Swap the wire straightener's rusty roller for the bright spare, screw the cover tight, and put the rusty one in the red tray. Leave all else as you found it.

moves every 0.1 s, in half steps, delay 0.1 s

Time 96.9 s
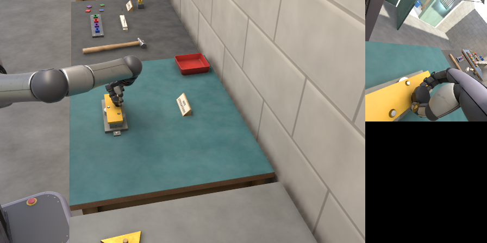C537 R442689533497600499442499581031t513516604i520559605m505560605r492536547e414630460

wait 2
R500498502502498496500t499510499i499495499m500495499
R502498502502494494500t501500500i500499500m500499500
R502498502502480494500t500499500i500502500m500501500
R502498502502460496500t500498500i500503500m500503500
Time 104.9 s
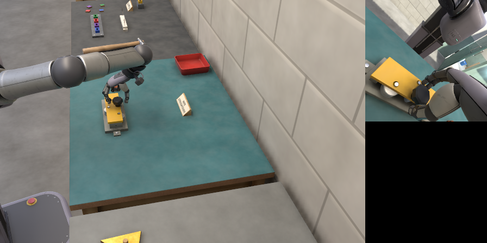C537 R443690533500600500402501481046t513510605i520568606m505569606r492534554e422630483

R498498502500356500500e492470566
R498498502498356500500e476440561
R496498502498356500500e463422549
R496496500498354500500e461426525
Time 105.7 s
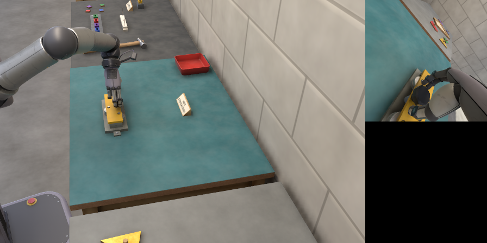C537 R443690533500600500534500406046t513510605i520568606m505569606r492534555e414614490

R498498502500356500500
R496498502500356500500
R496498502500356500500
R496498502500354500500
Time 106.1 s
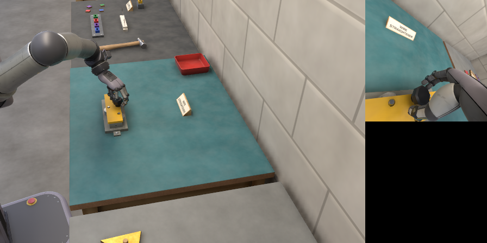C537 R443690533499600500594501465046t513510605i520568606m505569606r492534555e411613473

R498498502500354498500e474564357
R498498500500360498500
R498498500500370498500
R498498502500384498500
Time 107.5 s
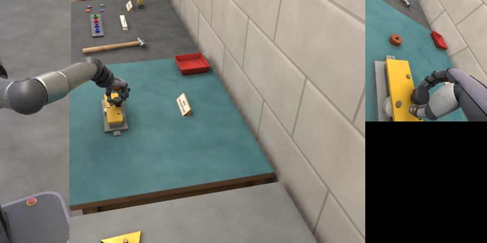C537 R442689533500600500568500573038t513514605i520564606m505564606r492534555e404628446

R500500500498526500500t500501500i500494500m500494500
R500500500498544500500t500499500i500494500m500499499e508484518
R498500500498576500500t501505499i499497499m500496498
R498500500500606500500t501515497i499495498m500493497r500500498
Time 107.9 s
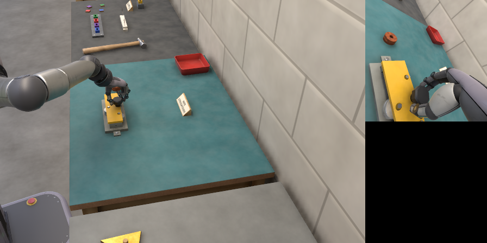C537 R443689533499600500580501560035t512514605i520560606m505561606r492534555e405625449

R498498500500630498500t502521495i498490497m500489496
R498498502500640498500t501521495i498488497m500488496r500500498
R498498502500644498500r500500498e530454635
R498498502500644498500r500500498
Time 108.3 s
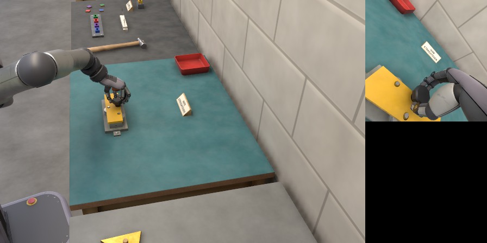C537 R443690533499600500599501489031t512517604i520560605m505560605r492534553e410615469

R498498500498644498500r500500498
R498498500498642498500t503521495r500500498
R496498502498642498500
R496498502500642498500r500500498
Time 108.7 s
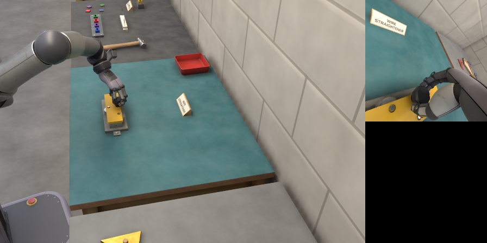C537 R443690533500600500557500418031t512516604i520559605m506560605r492534550e414614488

R496498502500642500500
R496498502500642500500
R496498504500642500500r500501498
R498498504500642500500
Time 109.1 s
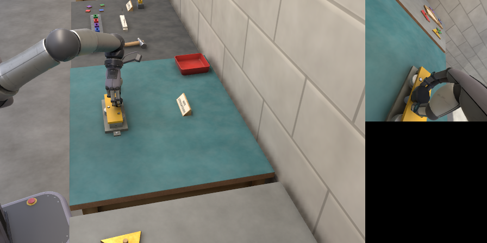C537 R443690533500600500475500403031t512517604i520560605m506560605r492534549e417619495

R498498504500644500500
R498498504500644500500
R498498502500644500500
R498498502500644500500e506522414
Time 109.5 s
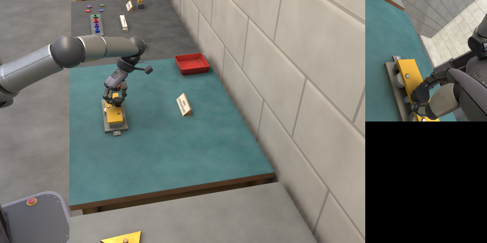C537 R442690533500600500411500455031t513517604i520560605m506561605r492535547e419623491

R500500502500644500500e505544382
R500498502500644500500e496550366
R500498502500644500500
R500498502500638500500
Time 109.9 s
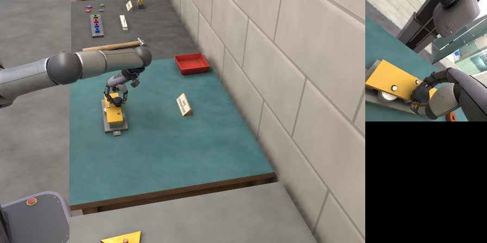C537 R442690533500600499407501537031t513517604i520560605m506560605r492535547e419629470

R500498502502600500500
R500498502502556500500
R500498502502520500500
hold
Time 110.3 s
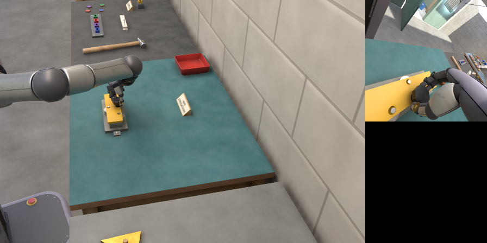C537 R442690533500600500440500580031t513517604i520560605m506560605r492535547e414629460

Rt500520494i499489497r500501500
hold
Rt500512498i499494499m499493498
Rt500501500i499500500m500499500r500499500
R498498502500490500500t500499500i499501500m500501500
R498498502500474500500t500498500i500503500m500503500
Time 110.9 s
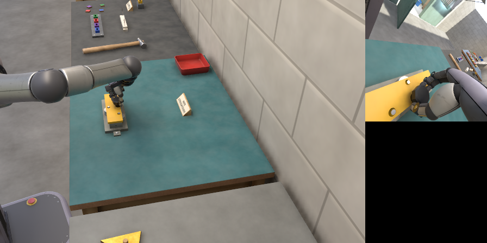C537 R442690533500600500441500580034t513515604i520561605m505562606r492535547e414629460

R498500502500446500500t500497500i500503500m500504500
R498500502500408498500t500494500i500506500m500507500r500500502
R498500502500378498500t500496500m500505500r500499505
R498498502500362500500
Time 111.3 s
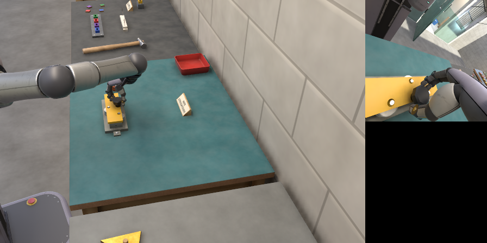C537 R442690533501600500411501545045t513510604i520567605m505568606r492535549e419630470

R498498502500356500500r500499505
R498498502500356500500r500500504
R498498500498356500500
R498498502498356500500e494474568
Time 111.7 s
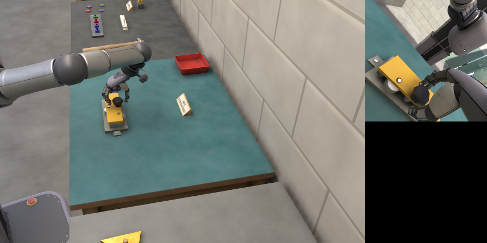C537 R443690533501600501407501462046t513510604i520568605m505569605r492534555e422630486

R498498502498354500500e476442563
R496496502500354500500e465424551
R496496500498356500500e461426527
R498496498498356500500
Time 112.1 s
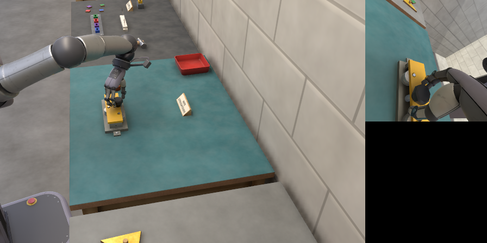C537 R442690533501600501469501405046t513510604i520568605m505569605r492534555e417620495

R498498498498356502500
R498498500500356502500
R498498502500356500500
R498498502500356500500
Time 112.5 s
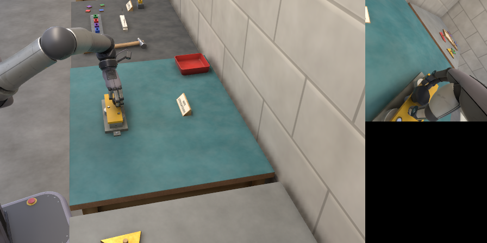C537 R443690533500600500552500415046t513510604i520568605m505569605r492534555e413613487

R498498502500356500500
R496498502500356500500
R496498502500356500500
R496498502500354500500e474560359
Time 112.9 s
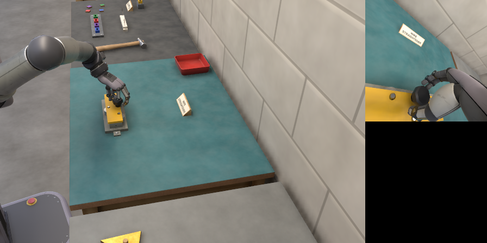C537 R443690533499600500599501484046t513510604i520568605m505569605r492534555e410615468

R498498500500358498500
R498500500500368498500
R498500502502382498500
R500498504502418498500
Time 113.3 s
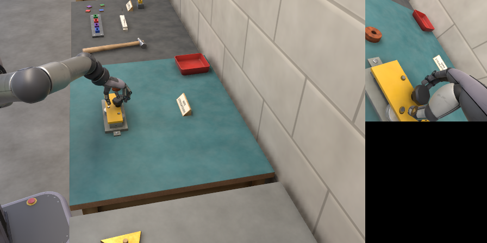C537 R442690533499600500581501559046t513510604i520568605m505569605r492534555e405626449

R502496504502456496500
R500498502500484498500
hold
hold
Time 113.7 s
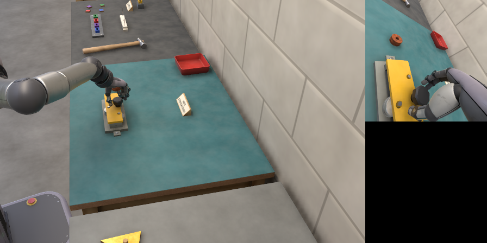C537 R442690533500600500567500574046t513510604i520568605m505569605r492534555e404629446

hold
Rt499505500i500495500m500495500
R498498500500504500500
R498498502500506500500t500505500i500495500m500495500
R498498502500512500500t500504500i500495500m500495500
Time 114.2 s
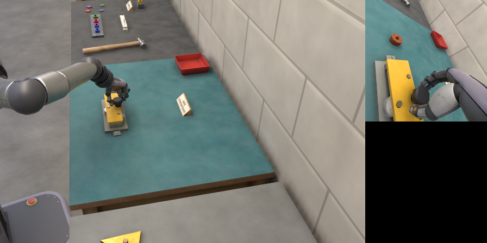C537 R442690533500600500569500573037t512514604i520563605m505564605r492534555e404628446

R500500502498526500500t500504500i500495500m500495500
R498500502498544500500t500499500i500495500m500497500e508484518
R498500500498576500500t501507499i499497499m500496498
R498500500500606500500t502516497i499494498m500493497r500500498
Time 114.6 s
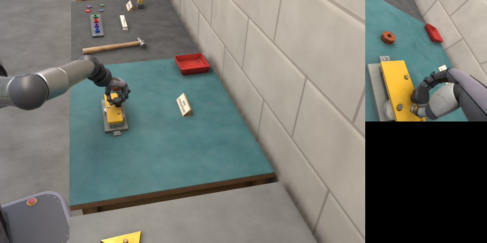C537 R442690533499600500584501554034t512515604i520560606m505562606r492534555e405625450

R500500500500628500500t502522494i498490497m499489496
R500500500500640498500t502520495r500500498
R500498500500644498500t501520495i498488498m499488497r500500498
R498498500500644498500r500500498e527472629
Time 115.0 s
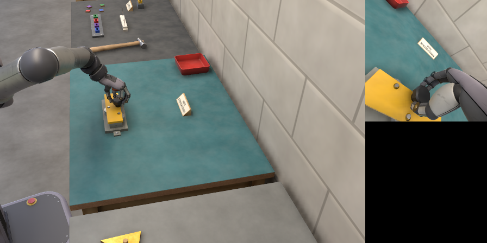C537 R443690533499600500598501479031t513517604i520560605m505561605r492534553e410614469

R498498500498644498500i499489498r500500498
R496500500498644498500
R496500500498642498500t501521494r500500498
R496500502500642498500
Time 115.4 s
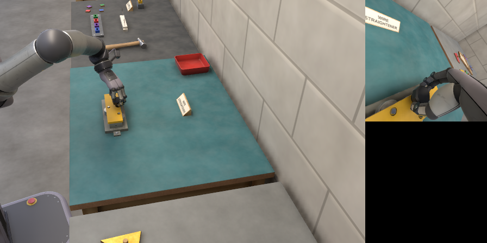C537 R443690533500600500547500412031t513517604i520560605m505561605r492534550e414614488

R496498502500642500500
R496498502500642500500r500501498
R496500502500642500500
R496498502500642500500
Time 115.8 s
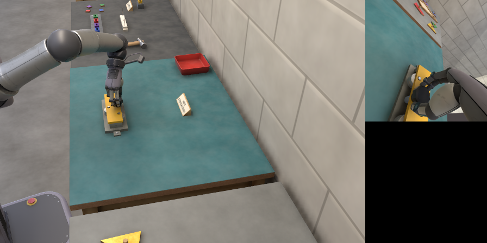C537 R443690533500600500465500406031t513517604i521560606m505561606r492535548e417619495

R496498502500644500500
R496500504500644500500t501521495i498489497r500501499
R498500504500644500500
R498500504500642500500e506524414
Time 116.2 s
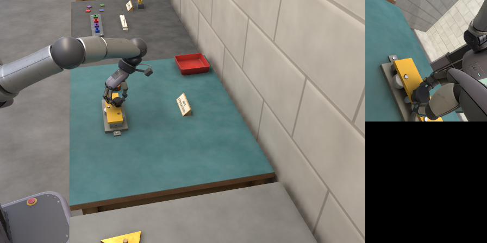C537 R442690533500600500406500465031t513517604i520560605m505561606r492536547e419623491

R498500504500642500500e503540384
R498500504500642500500e494548366
R500500504500644500500
R500498504500640500500
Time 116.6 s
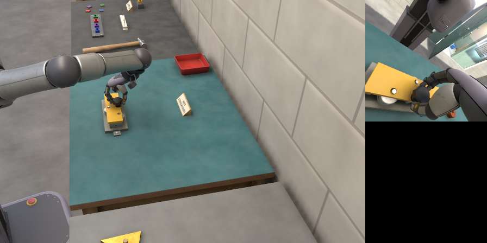C537 R442690533500600499412500547031t513517604i520560605m505561606r492536547e418629471

R500498504502602500500
hold
hold
hold
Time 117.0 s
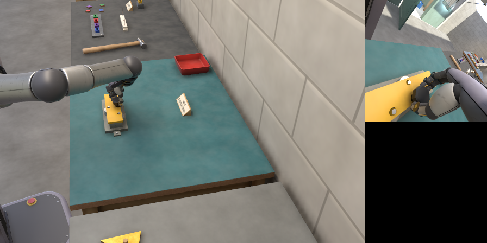C537 R442690533499600500441500581031t513517604i520560605m505561606r492536547e414629460

R500498504500500498500t499521494
hold
hold
R500500502500500500500
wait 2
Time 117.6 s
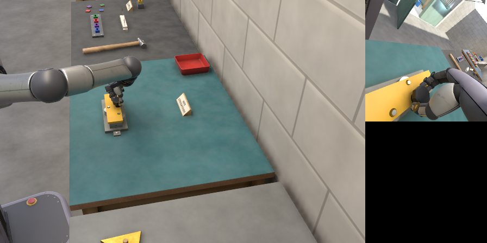C537 R442690533499600500442499581031t513517604i520560605m505561606r492536547e414629460

hold
R500498502500496498500t500514497i499493499m500493498
R500498502500492496500t500503500i500498500m500498500
R500498502500480496500t500499500i500501500m500501500
R500500502500460498500t500498500i500502500m500502500
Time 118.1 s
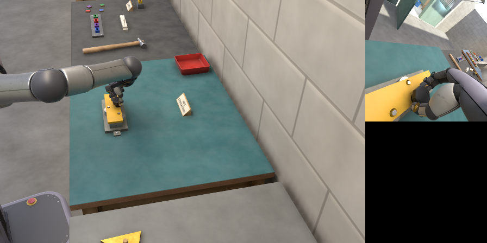C537 R442690533499600500440500580033t513515605i520561606m505561606r492536547e414629460

R500500502500422498500t499497500i500503500m500503500
R498500502500388498500t499495500i500505500m500505500r500500501
R498500502500366500500t500495500i500507500m500506500r500499504
R498498502500358500500t500497500i500505500r500498505
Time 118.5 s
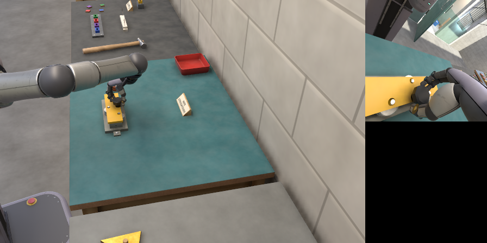C537 R443690533501600500410501544042t512512605i520565606m505566606r492536548e420630473

R498498502500356502500r500498506
R496498502500354500500i499500500
R496498502500354500500r500500503e498482570
R498498502500356500500e484456564
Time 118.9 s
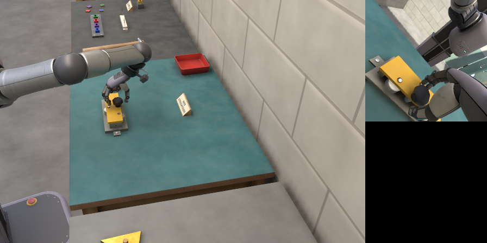C537 R443690533500600501408501460047t512509605i520569606m505569606r492534554e422629488

R498496502498356500500e471434553
R498496500498356500500
R496496500498356500500
R498498500500356500500
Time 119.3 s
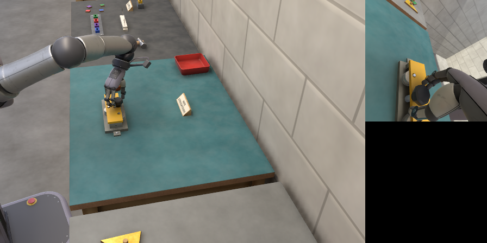C537 R443690533500600500471500404047t512509605i519569606m505569606r492534555e417620494

R498498500500356500500
R498498500500356500500
R498498502500356500500
R498498502500354500500
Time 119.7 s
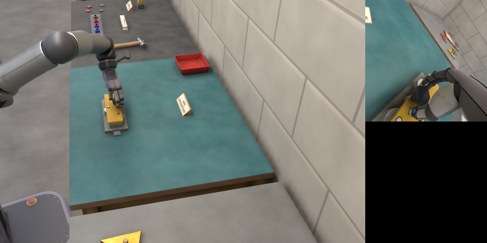C537 R443690533500600501553500415047t512509605i519569606m505569606r492534555e414615484

R496498502500354500500
R496498502498356500500
R496498502500356500500
R498500502500356498500
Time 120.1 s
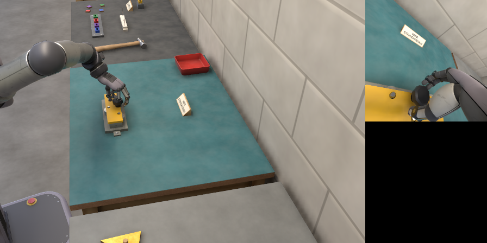C537 R442690533499600500599501486047t512509605i519569606m505569606r492534555e410618463

R498500502500362498500e467578383
R498498502500370498500
R500496502502402498500
R502496502502442496500
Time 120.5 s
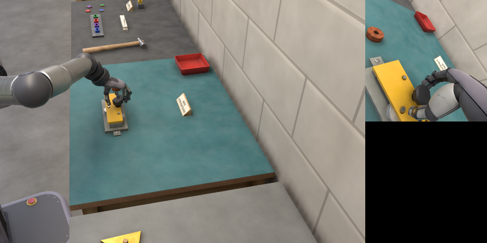C537 R442690533499600499579501562047t512509605i519569606m505569606r492534555e405630446

R500498502
hold
hold
hold
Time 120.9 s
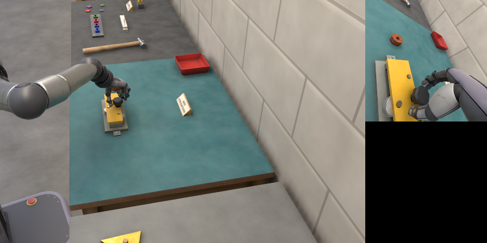C537 R442690533500600500567499574047t512509605i519569606m505569606r492534555e405632445

hold
hold
R498500500
hold
hold
R498500502
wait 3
R498498502500502502500t500505500i500495500m501494500
R498498502500504502500
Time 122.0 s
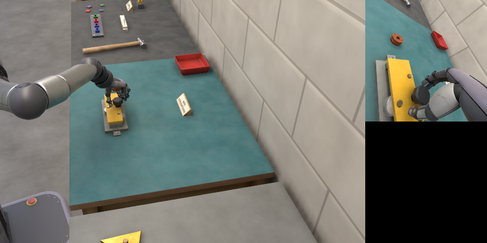C537 R442690533500600500567500574045t512510605i519568606m505568606r492534555e405632445

R498498502500508500500t500505500i500495500m500494500
R500500500500512500500t500504500i500494500m500494500
R498500500500524500500t500504500i500494500m500494500
R498500500498542500500t500504500i500498500m500499499
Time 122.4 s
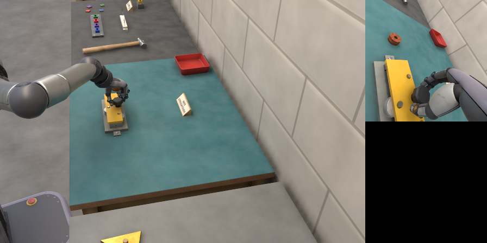C537 R442690533500600501573500569034t512515605i520562606m505562606r492534555e405631446

R498500500498574500500t500504499i500497499m500496498
R498500500498604500500t501512498i499492498m499492497r500500498e528448573
R498500502500624498500t502519495i499488497m499487496
R498498502500630498500t502520495i499487497r500500498
